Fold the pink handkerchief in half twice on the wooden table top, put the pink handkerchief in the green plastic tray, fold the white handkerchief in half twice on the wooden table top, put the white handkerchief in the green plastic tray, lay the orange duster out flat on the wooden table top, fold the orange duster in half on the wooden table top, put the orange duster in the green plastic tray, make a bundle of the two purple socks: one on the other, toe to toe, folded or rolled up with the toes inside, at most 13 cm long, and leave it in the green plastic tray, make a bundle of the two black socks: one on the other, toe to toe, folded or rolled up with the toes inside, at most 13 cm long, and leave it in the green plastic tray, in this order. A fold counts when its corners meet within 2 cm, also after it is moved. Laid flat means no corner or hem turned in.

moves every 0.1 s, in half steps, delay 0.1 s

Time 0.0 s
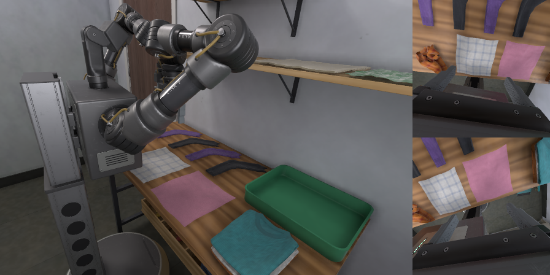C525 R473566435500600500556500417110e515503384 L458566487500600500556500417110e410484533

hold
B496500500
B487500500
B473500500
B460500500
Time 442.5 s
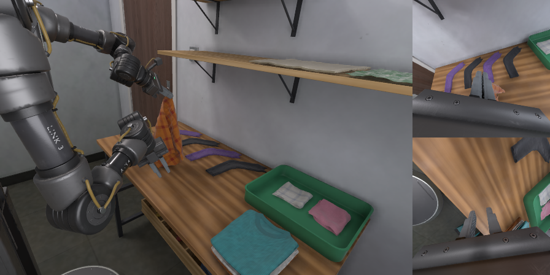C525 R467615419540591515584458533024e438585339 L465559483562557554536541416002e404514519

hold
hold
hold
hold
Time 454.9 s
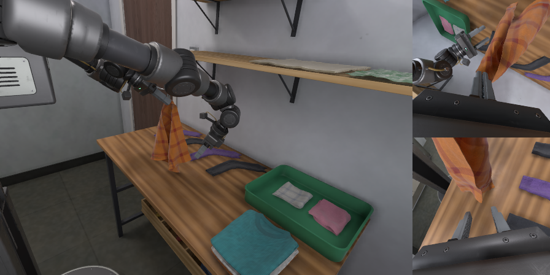C525 R497610450448584514527500596044e483523401 L467558454573564522445537575002e395548506

hold
hold
hold
hold
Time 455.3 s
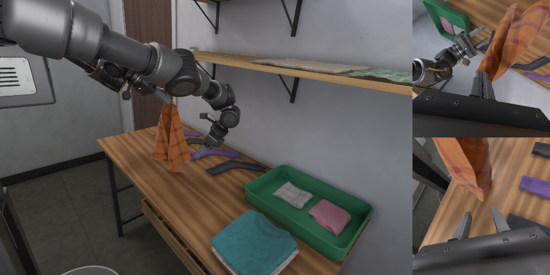C525 R497611450448584515527500596044e483523401 L467558454573564522445537575002e395548506

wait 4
R498504500
R494508502
R490512503
R488514503500500500497
R484516503
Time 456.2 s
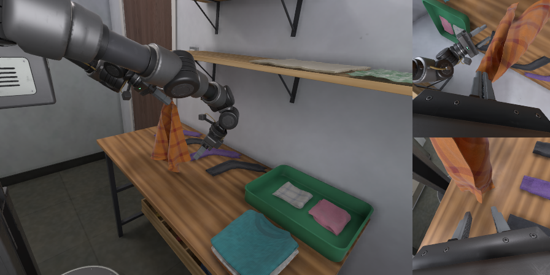C525 R495613450448584514527500596044e482524402 L467558454573564522445537575002e395548506

R482518503
R480518505500500500496
R478518503500500500497
R476514502e488512505
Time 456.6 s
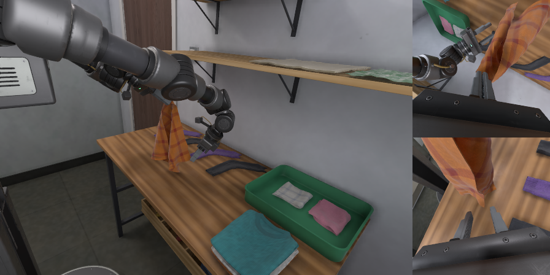C525 R492616451448584514527500596038e481526402 L467558454573564522445537575002e395548506

R478512503e490510505
R478510503
R480508503
R484506501 L500498498
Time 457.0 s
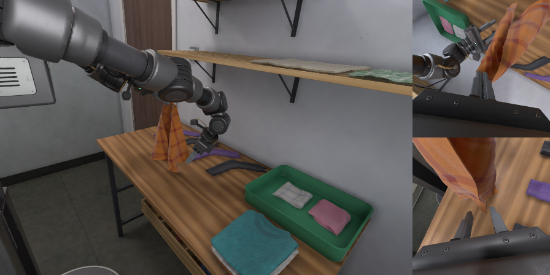C525 R487619452448584515527500596038e479528403 L467558454573564522445537575002e395548506

R488504501500500500497
R492502499
hold
hold
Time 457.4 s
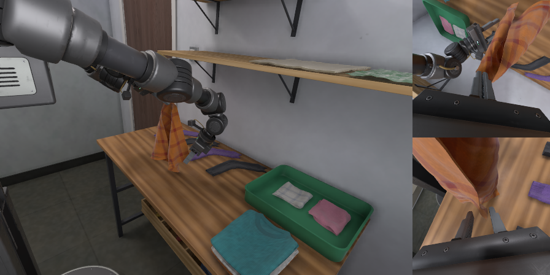C525 R485619452448584515527500596035e479528403 L467558453573564522445537575002e395548506

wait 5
R502500498
hold
hold
hold
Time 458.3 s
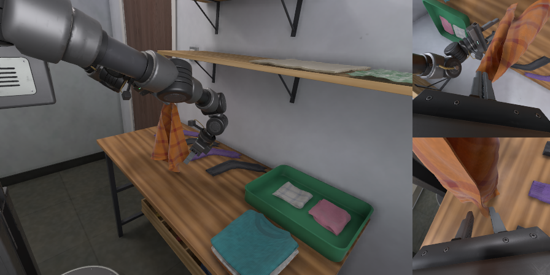C525 R485619452448584515527500596035e479528402 L467558453573564522445537575002e395548506

R500500500500500500465
hold
hold
hold
hold
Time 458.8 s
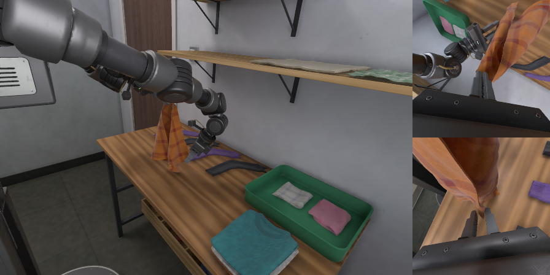C525 R485619452448584515527500596011e479528402 L467558453573564522445537575002e395548506

hold
hold
hold
hold
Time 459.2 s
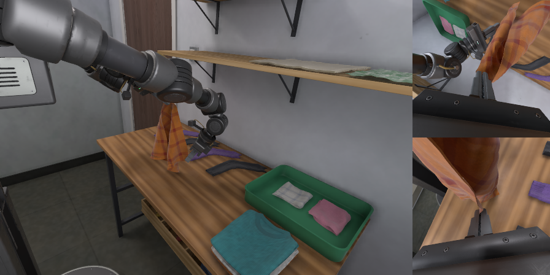C525 R485619452448584515527500596002e479528402 L467558453573564522445537575002e395548506

hold
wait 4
R502498498500504498500e515496489 L498500504496496500500
R504492494500506494500e530492474 L495500510492494499500
R509490491501506492500e545492457 L493500514490492497500
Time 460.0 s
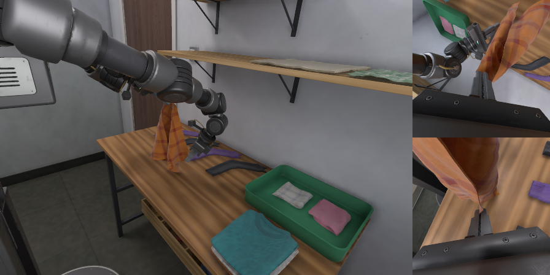C525 R486619452449584515528500596002e482528400 L467558454573565522444538574002e394548506

R509486491503506492500 L495500514490492497500
R508486493503506492500 L495500514490492497500
R512484493503508492500 L495500514490492499500
R510484493503508492500 L493502516488490499500
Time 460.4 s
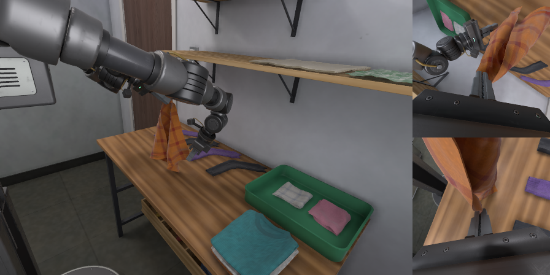C525 R487617450454587518532497595002e489527391 L466558457573565521442544568002e392549507

R512482493503508490500 L493502518486490499500
R513482491503510488500 L493502520486488497500
R513482491505510488500 L493502520486488497500
R513480489505512486500 L493502520484486497500e482506507
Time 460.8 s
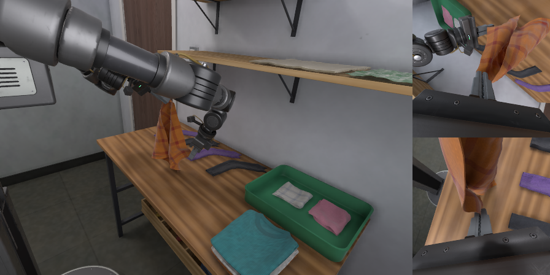C525 R490614449461590522537493593002e496527381 L465559460572566520437550560002e389552507

R515476491505512486500 L493502520482486497500e480510503
R515472489503514484500 L494504524480484497500e478514501
R513470491505514484500 L492506526480484497500e476518496
R515468491505514482500 L494506528478484497500e476518494
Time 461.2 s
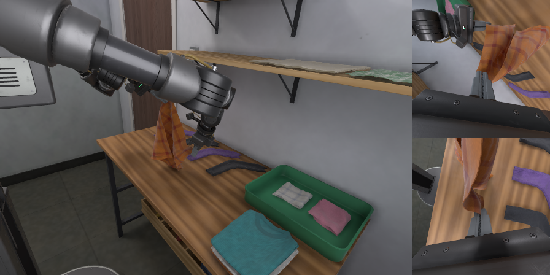C525 R493609447472592528544486589002e501527370 L463559464572567519433558547002e384554508

R515468491505514482500e513500461 L494508526478484497500e478520493
R515468489503516482500 L494508524478482497500e479522489
R513468489503516482500 L494508526478480497500e481522487
R515464491505516482500 L496510526476480496500e481522483
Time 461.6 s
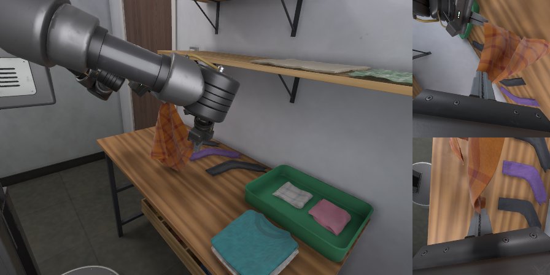C525 R495603445487594533550478583002e504526362 L462561469571568517430566529002e380558506

R512464493505516480500 L496512526476482496500e483522481
R512464493505516480500 L496510524476482496500e487522479
R510464493505516480500 L497510522478482497500e489522477
R510464493503516482500 L499512522478480497500e490524473
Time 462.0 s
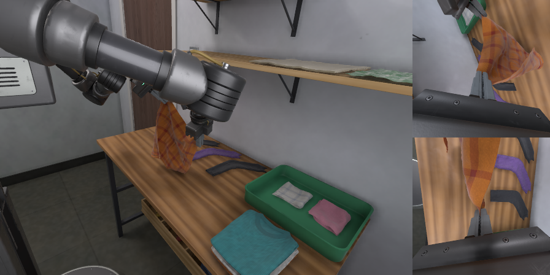C525 R498595443504593537556468576002e505524358 L461563474571569514430571509002e376563502

R510464495503516482500 L501512522478482497500e488528463
R508464495503514482500 L501512520478482497500e489534451
R508466495505514484500e507472510 L499510520480484497500e489536445
R506468496503514484500e507466516 L499512518480484497500e492534441
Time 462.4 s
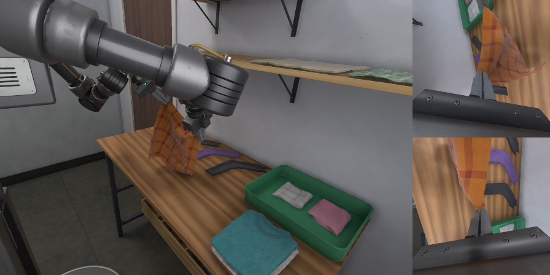C525 R500588442520590538559458569002e507520358 L461565479571569512431572489002e374569494

R506470496503512484500e505464522 L501512516482486499500e496530442
R504470498503512486500e502466524 L501512514484486499500e500526444
R504472498503512488500e502466524 L501510514484486497500e503520454
R504472500503510488500e500466528 L503508512484486497500e505514460
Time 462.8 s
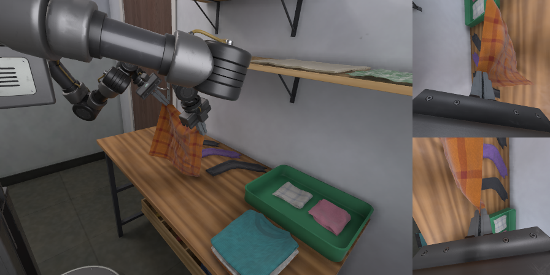C525 R502582441532587538560450563002e508514361 L461567482571570510434570473002e373576482

R504474498503510488500e500466528 L503508510486488497500e506510462
R502478498503508490500e498468528 L501508508488490499500e506510462
R502480500503508490500e496468528 L501508508488490499500e506508464
R502480500503508490500e496468530 L501508508490490499500e508506466
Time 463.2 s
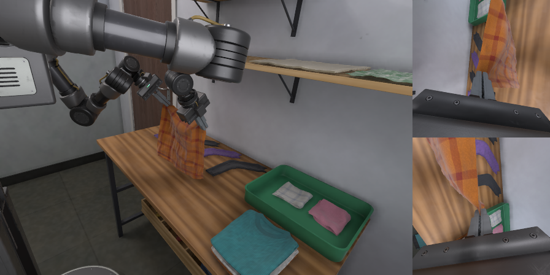C525 R502577441541583537560444557002e508507366 L462569484571569508438568460002e374578474

R502480500501508490500e494468530 L501508508490492497500e508506464
R502480500501506492500e494470528 L501506508490492497500e510506467
R502484500501506492500e494472526 L502506506492492499500e510504471
R500490500e497480518 L502504504
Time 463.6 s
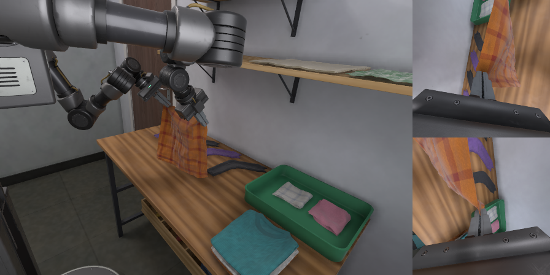C525 R503573441548580536559440554002e507501372 L462571486572569507442566452002e376580467

R500496500 L500502502498498500500
L500500500
hold
R500500500502500500500
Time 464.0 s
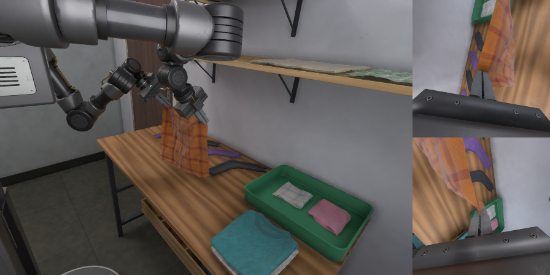C525 R503571441551579535559439553002e506498374 L462571486572569507443564449002e376580464

hold
hold
hold
hold
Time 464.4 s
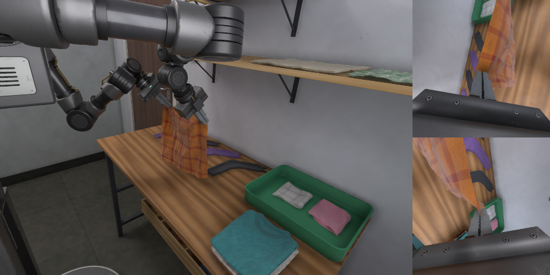C525 R503571441551578536559438552002e506498374 L462571486572569507443564449002e376580464

hold
hold
hold
hold
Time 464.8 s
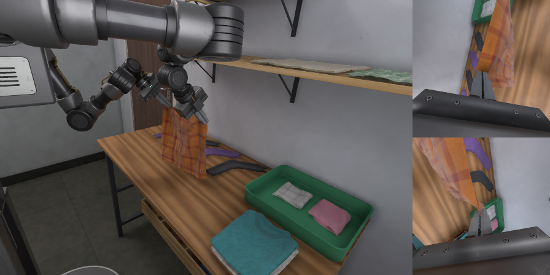C525 R503571441551578536559438552002e506498374 L462571486572569507443564449002e376580464

hold
hold
hold
hold
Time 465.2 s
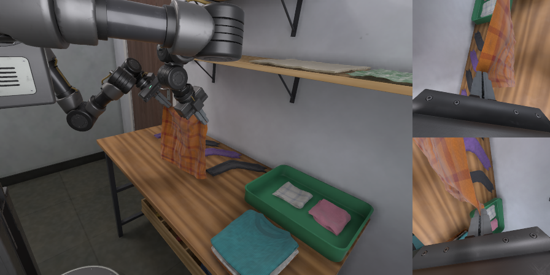C525 R503571441551578536559438552002e506498374 L462571486572569507443564449002e376580464

hold
R511500509e498486502 L511500511
R521500517e498474504 L523500519502498502500
R529500524e500466506 L530500526502496504500
R530500526e498470506 L530500526504496506500
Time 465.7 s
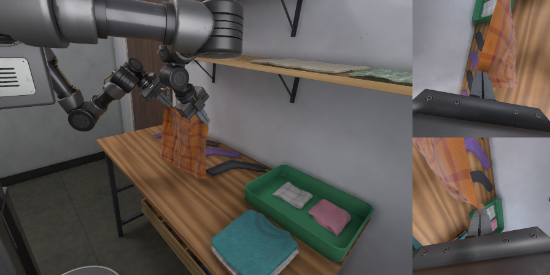C525 R505571442551578536559438552002e506496374 L464571488571570508443564449002e379579463

R530498526 L528500526502496504500
R528498526 L526502526504496504500
R528498526 L527500524502494504500
R529502524 L528500526504494504500
